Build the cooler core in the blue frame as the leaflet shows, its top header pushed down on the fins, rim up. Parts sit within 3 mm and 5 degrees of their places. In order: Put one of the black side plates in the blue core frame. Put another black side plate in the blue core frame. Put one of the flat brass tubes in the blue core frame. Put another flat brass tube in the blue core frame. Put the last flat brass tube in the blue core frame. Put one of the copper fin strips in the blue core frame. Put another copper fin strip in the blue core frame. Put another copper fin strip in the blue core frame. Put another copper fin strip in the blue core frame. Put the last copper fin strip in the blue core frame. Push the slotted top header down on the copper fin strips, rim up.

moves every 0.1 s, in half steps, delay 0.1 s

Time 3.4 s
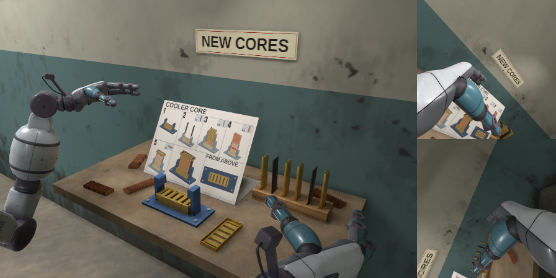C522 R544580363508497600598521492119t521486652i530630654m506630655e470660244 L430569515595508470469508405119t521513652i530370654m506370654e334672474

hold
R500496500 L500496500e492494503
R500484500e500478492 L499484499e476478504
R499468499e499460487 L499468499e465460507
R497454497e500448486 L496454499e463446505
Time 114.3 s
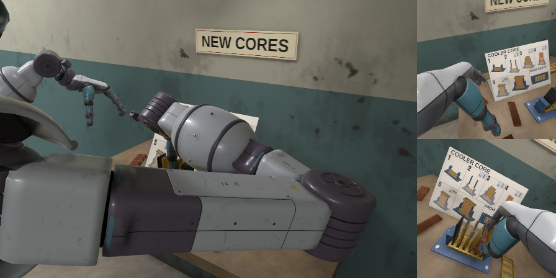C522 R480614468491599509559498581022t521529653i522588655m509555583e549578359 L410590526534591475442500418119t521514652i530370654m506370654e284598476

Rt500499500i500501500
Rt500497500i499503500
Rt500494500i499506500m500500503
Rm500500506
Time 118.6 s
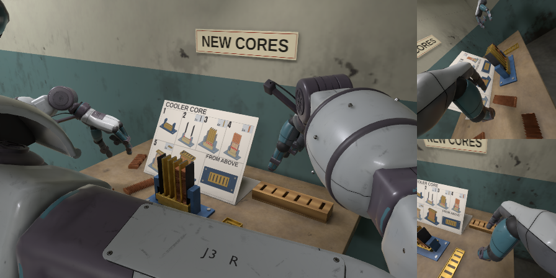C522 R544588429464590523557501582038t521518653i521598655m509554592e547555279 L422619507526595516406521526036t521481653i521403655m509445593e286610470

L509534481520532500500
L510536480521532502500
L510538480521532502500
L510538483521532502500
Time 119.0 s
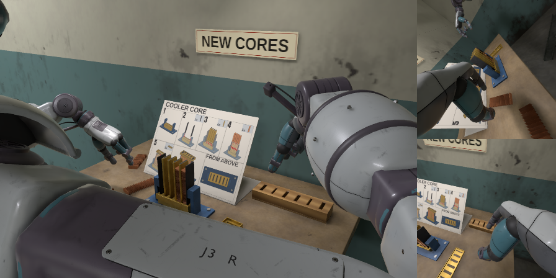C522 R544588428464590523557501582038t521518653i521598655m509554592e547555279 L424626503530592524415515550036t521481653i521403655m509445593e288612469

L509540481520532500500
L509544481520532500500
L507548483520532503500
L506548488517526503500
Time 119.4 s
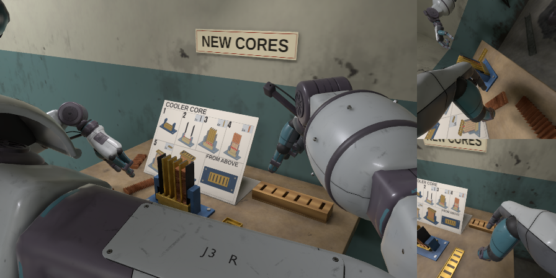C522 R544588429464590523557501582038t521518653i521598655m509554592e547555279 L426635500536589530428505570036t521481653i521403655m509445593e290615469

L504546492510514500500
L502536496503506500500
L500518497
hold
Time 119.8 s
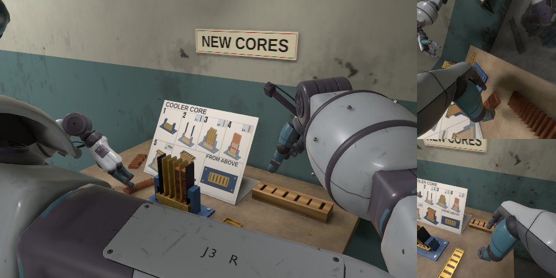C522 R544588429464590523557501582038t521518653i521598655m509554592e547555279 L427643499538587531436500577036t521481653i521403655m509445593e291617468

hold
L502502499t500499500i500501500
L506516498502498499500
L512530496502496499500t501494500i501505500m500500499
L509538496t500499500i500501500
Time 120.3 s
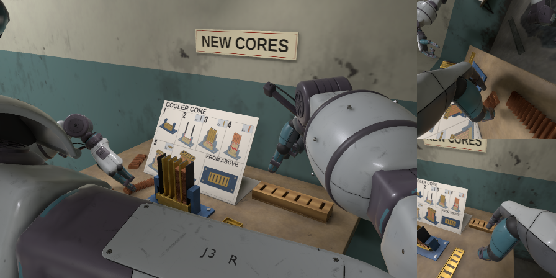C522 R544588428464590523557501582038t521518653i521598655m509554592e547555279 L428645498538587532435500576035t521480653i521404655m509445593e291618467

L506532498t500497500i500503500
L500520500t500501500i499500500
Lt501500500
hold
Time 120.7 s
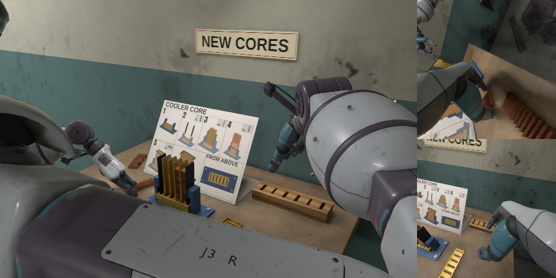C522 R544588428464590523557501582038t521518653i521598655m509554592e547555279 L429649498538586533434501575032t520478653i521406655m509445592e291619465

L500514500t502500500
Lt501499500i500502500
L500510500t501495500i500505500
L498504501
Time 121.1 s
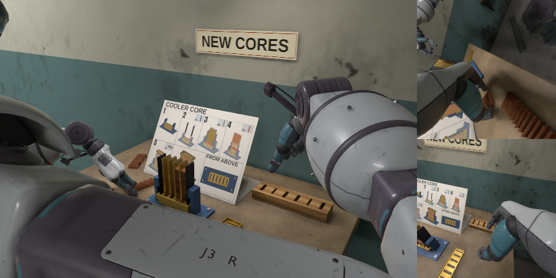C522 R544588428464590523557501582038t521518653i521598655m509554592e547555279 L429649498539586533434501575031t520478653i521407655m509446592e291619465

L498504501499500506500
L498504501t501496500i501506500m500500501
Lt501497500i501506500
R500500500 L498504501t501497500i501506500
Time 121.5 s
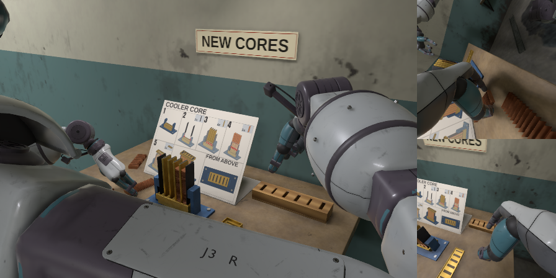C522 R544588428464590523557501582038t521518653i521598655m509554592e547555279 L429648498537587532434500575025t521472653i522408655m509446593e292619466

Lt500497500i501507499
Lt500497500i501508499
Lt500497500
Lt500501500i500502500
Lt501494499i501508499m500500498
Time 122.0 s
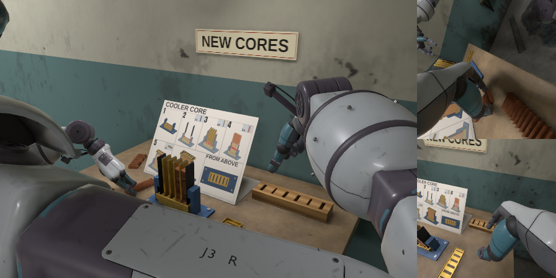C522 R544588428464590523557501582038t521518653i521598655m509554592e547555279 L429648498537587532434500575021t521470653i522412655m509446593e292619466

Lt501488497i502514497m500501496
Lt502483496i503518496
Lm500500496
Lt501484497i503519496m500500496
Lm500500496
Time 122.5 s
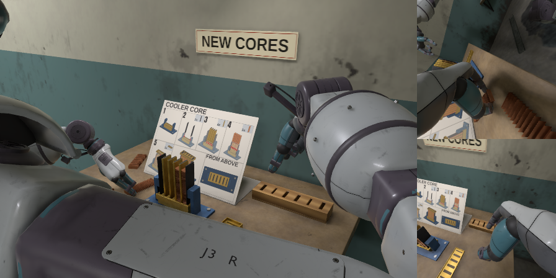C522 R544588428464590523557501582038t521518653i521598655m509554592e547555279 L429648498537587532434500575018t522468653i522413655m509446588e292619466

Lm500500496
L500500503m500500496
L498480501500498500500
L500454500496496501500t501484496m500500496
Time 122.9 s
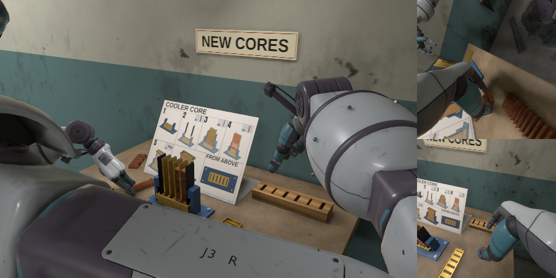C522 R544588428464590523557501582038t521518653i521598655m509554592e547555279 L429647498537587532434500575018t521468653i523414655m509446583e291619466

L501434502486488500500t501489497i501512497
L502430503476482500500t501494498i501508498m500499497
L501436504470478499500t501492498
L501440504469476498500t501492499i501507499m500498499
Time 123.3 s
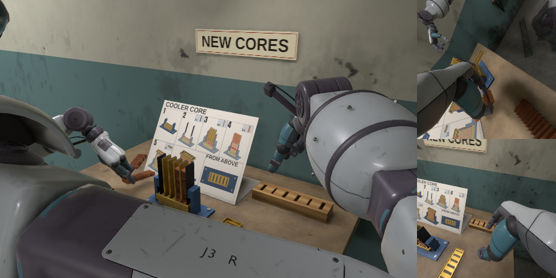C522 R544588428464590523557501582038t521518653i521598655m509554592e547555279 L429634498534591523426510566020t521470653i523414655m509445579e293616470

L499444506469476498500t501490498i501509498
L499446506469476498500t501491499i501508499
L501448504469476498500t501490498i501510498
L501450504469476498500t501492498i501508498
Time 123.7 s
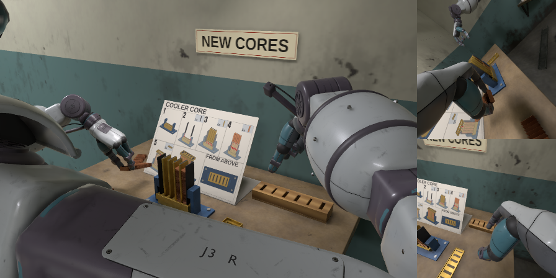C522 R544588428464590523557501582038t521518653i521598655m509554592e547555279 L429623498532594508416524549020t521469653i522414655m509444579e293614471

L500452503469476498500t501490498i501511498
L498452504470476499500t501488497i502512497e500498500
L500454503470476499500t501486497i502514497
L501454504469474498500t501484497i502515497
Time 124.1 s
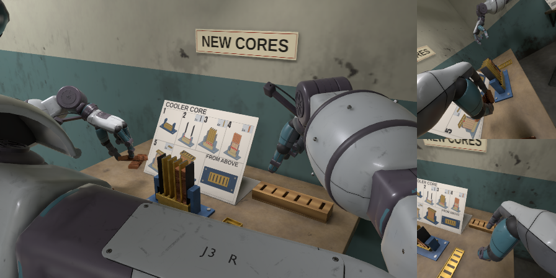C522 R544588428464590523557501582038t521518653i521598655m509554592e547555279 L429613498533594493410533527020t522469653i523414654m509444579e294613472

L504458502469474498500t501482496i502517496
L506456501469476498500t502483496
L509458499469476498500
L510458497469476498500
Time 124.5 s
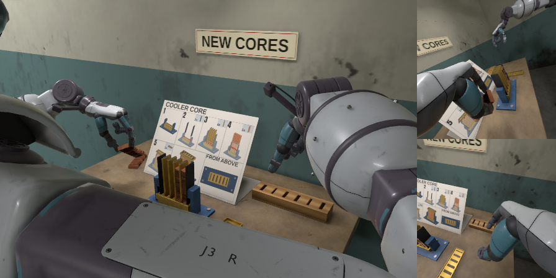C522 R544588428464590523557501582038t521518653i521598655m509554592e547555279 L430604498536591479407538503019t521469653i522414655m509444579e293612473

L513460498472476498500
L517460496472476498500
L520464493469476498500
L522466489469476498500
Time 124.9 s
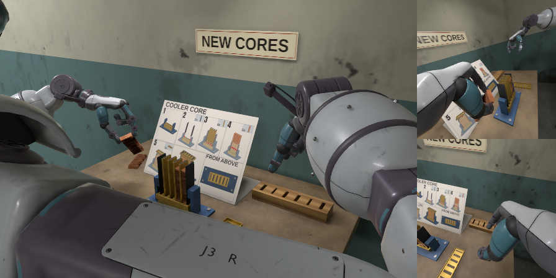C522 R544588428464590523557501582038t521518653i521598655m509554592e547555279 L434595496542584466409537479019t522469653i522414655m509444579e294611474

L525468490469476498500
L526468489469476498500
L530472486469476498500
L531474485472474498500
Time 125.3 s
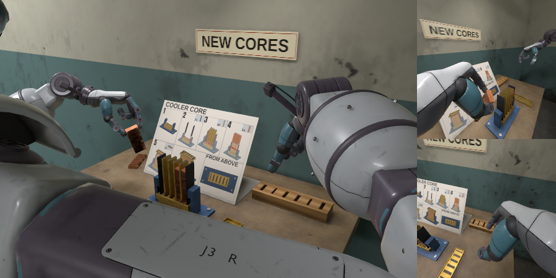C522 R544588428464590523557501582038t521518653i521598655m509554592e547555279 L439588494549575456415530456019t522469653i522414655m509444579e296612475

L533476484472474498500
L534474483469476498500
L536474482469476498500
L538472481469476498500
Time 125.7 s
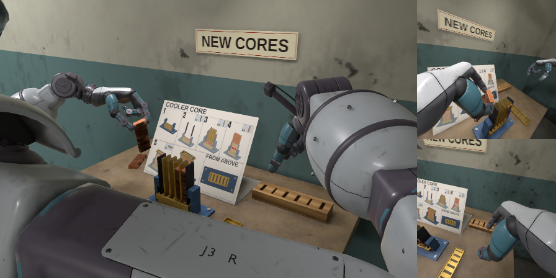C522 R544588428464590523557501582038t521518653i521598655m509554592e547555279 L447583490558565451425519437019t522469653i522414655m509444579e300613476

L539472479469474498500
L544472479469476498500
L549472475472476498500
L553478472476480500500
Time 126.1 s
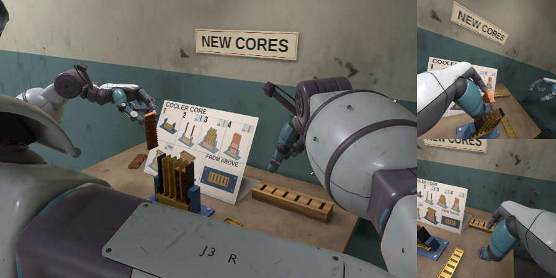C522 R544588428464591523557501582038t521518653i521598655m509554592e547555279 L456577486568553448437504422019t522469653i522414655m509444579e309617478

L545498477487488499500
L531520485494496499500
L513522493
Lt501489498i501512498
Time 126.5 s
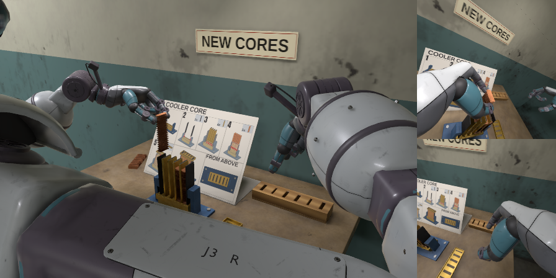C522 R545588428464590523557501582038t521518653i521598655m509554592e547555279 L463578482570549449442499419019t522469653i522414655m509444579e316621478

Lt501493499i501507499m500500499
L500500500
L502502499
L499510498504498499500
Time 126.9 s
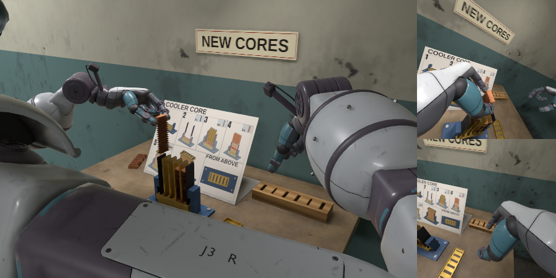C522 R544588428464590523557501582038t521518653i521598655m509554592e547555279 L463578482571549449442499419020t522469653i522414655m509444578e316621478

L496518498509498499500
L495522496
L497522500
L500522500
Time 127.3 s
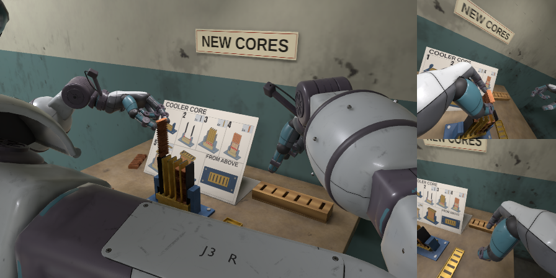C522 R544588428464590523557501582038t521518653i521598655m509554592e547555279 L462582482571551452442503418020t522469653i522414655m509444578e314623476

L501520502
L500512500
hold
hold
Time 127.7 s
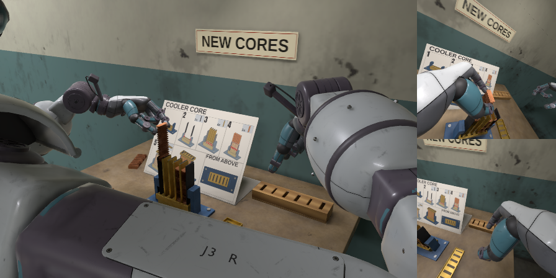C522 R544588428464590523557501582038t521518653i521598655m509554592e547555279 L462585482571550451442503418020t522469653i522414655m509444578e313624474

hold
L502500499506500508500t501493499i501507499m500500501
L503500498510500515500t501494499i501506499
L503498498518500522500
L505502497521500527500t501495499i501505499m500501501
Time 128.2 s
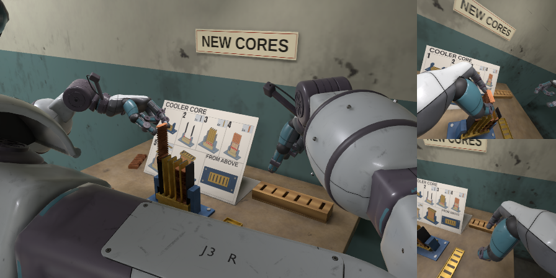C522 R544588428464590523557501582038t521518653i521598655m509554592e547555279 L463585482568557454442503418020t522469653i522413655m509444579e315620478

L505502497525498531500m500501502
L505502497525498531500t500494499i500506499
L505502497526498530500t500493499i500507499m500499500
L504502495526500530500t501492498i501508498
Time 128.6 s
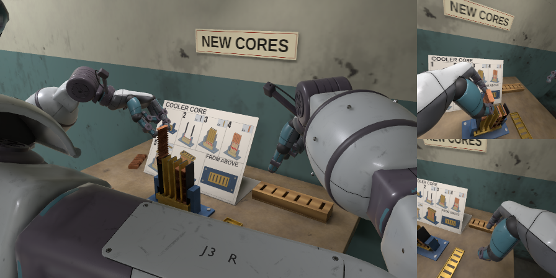C522 R544588428464590523557501582038t521518653i521598655m509554592e547555279 L463587482554577466442505418020t522470653i522413655m509445580e323611487

L505502494525500531500t501491498i501509498
L507502495525498531500t501490498m500500499
L505504497520498525500
L503502498516500518500
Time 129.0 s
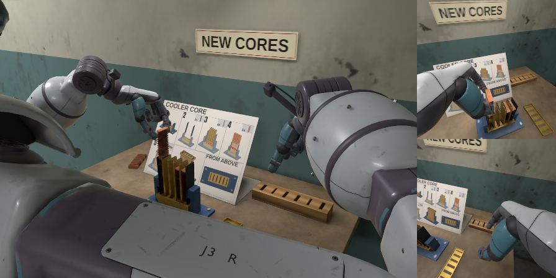C522 R544588428464591523557501582038t521518653i521598655m509554592e547555279 L463588482537591481442507419020t522469653i522414655m509444579e334603494

L502500499508500511500
Lt500493499i501506499
Lt499496499i500503499m500500501
Lm500501503
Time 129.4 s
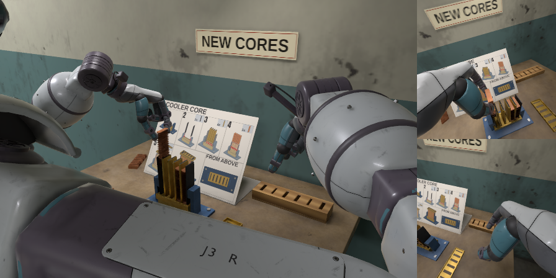C522 R544588428464590523557501582038t521518653i521598655m509554592e547555279 L463588482531594486442507419020t522470653i522414655m509444579e337601495

L500502500t500496499
L499518498497498500500m500501503
L499534498496496501500
L499548498496496501500
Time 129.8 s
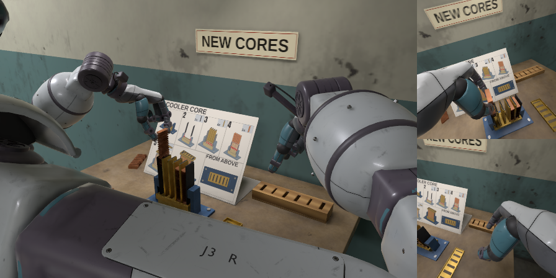C522 R544588428464590523557501582038t521518653i521598655m509554592e547555279 L463591481531594485442506419020t522470653i522413654m509445582e336603494

L500554500497498500500
L500566500497498500500e470528482
L500572500e468528479
L500570500e470526479
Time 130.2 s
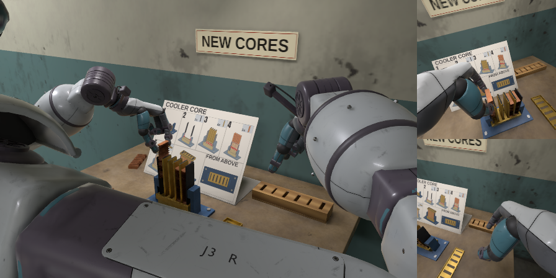C522 R544588428464590523557501582038t521518653i521598655m509554592e547555279 L463602481531594483444504417020t522470653i522413654m509445583e331609491

L500560500
L500544500
L500528500
L498516501
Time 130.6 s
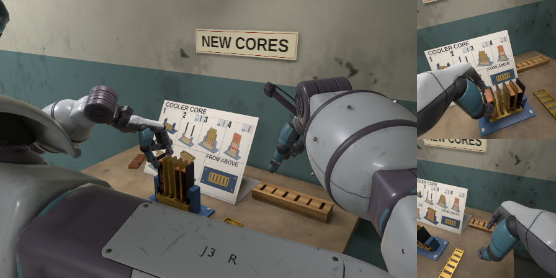C522 R544588428464590523557501582038t521518653i521598655m509554592e547555279 L463613481531593483444504417020t522470653i522413654m509445583e327613487

hold
hold
hold
Lt500497500i500503500m500500501
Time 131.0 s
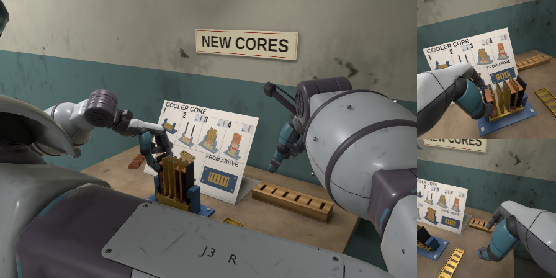C522 R544588428464590523557501582038t521518653i521598655m509554592e547555279 L463615481531593483444504417020t522469653i522413654m509445583e327613487

Lt500499500i500501500m500500501
Lt500501500i500499500m500500499
Lm500500499
Lt500501500i500499500
Lt500501500i500499500
Lt500503500i499497500
Lt500506500i499495500m500500503
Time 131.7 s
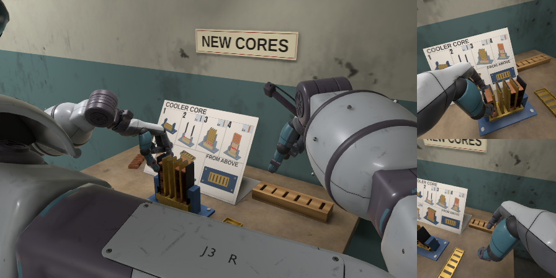C522 R544588428464590523557501582038t521518653i521598655m509554592e547555279 L463615481531593483444504417023t522472653i522410655m509445583e327613487

Lm500500506
Lt500504500i500498500m500500507
Lt500502500m500500506
Lm500500504
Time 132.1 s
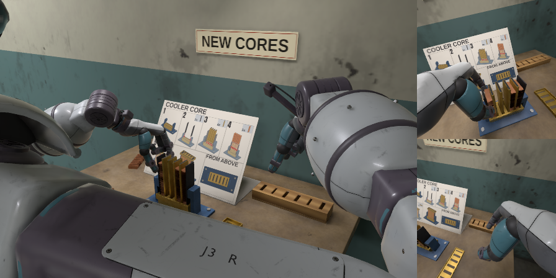C522 R544588428464590523557501582038t521518653i521598655m509554592e547555279 L463615481531593483444504417030t521477653i522407655m509446590e327613487

Lm500500503
hold
hold
L502476499t500504500i500497500
L502448499
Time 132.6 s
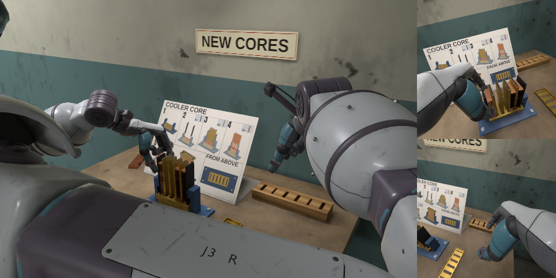C522 R544588428464590523557501582038t521518653i521598655m509554592e547555279 L463614481531593483444504417031t521478653i522406655m509446593e327613487

L503416500502500503500t500503500
L500400500503500508500
L483398504506498513500e549432544
L464416511510498517500
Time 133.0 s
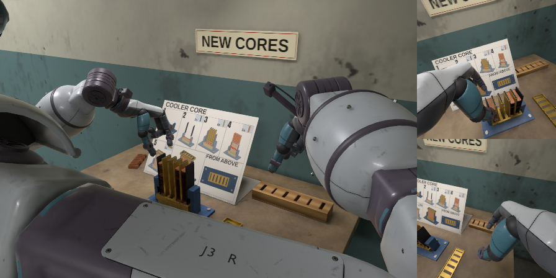C522 R545588428464590523557501582038t521518653i521598655m509554592e547555279 L462595482527595485444503417035t521481653i522404655m509446593e336604494

L440470519512498521500
L424524525511496522500
L418564526511496522500
L421574527512496523500
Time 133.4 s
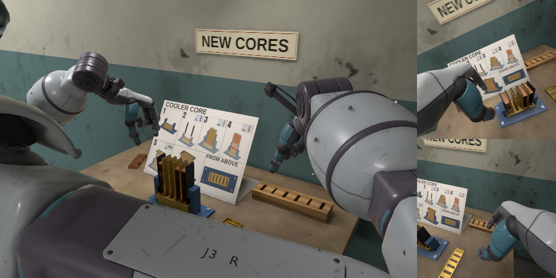C522 R544588428464590523557501582038t521518653i521598655m509554592e547555279 L448596486514599494446502416035t521481653i522404655m509446593e328598496

L424578525513496525500
L426576523513496525500e430490484
L426576523512498523500e430486481
L424576525512498523500e432488480
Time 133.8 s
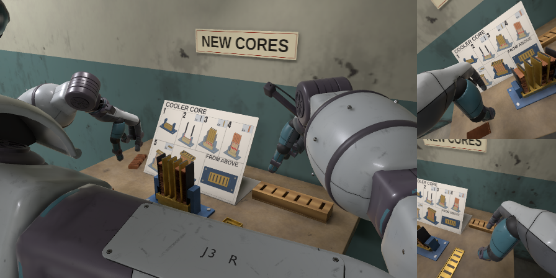C522 R545588428464590523557501582038t521518653i521598655m509554592e547555279 L432612491497600503447501415035t521481653i522404655m509446593e313596492

L424578525511496522500e435492478
L427578525512496521500
L432582522511496519500
L440582519510498517500
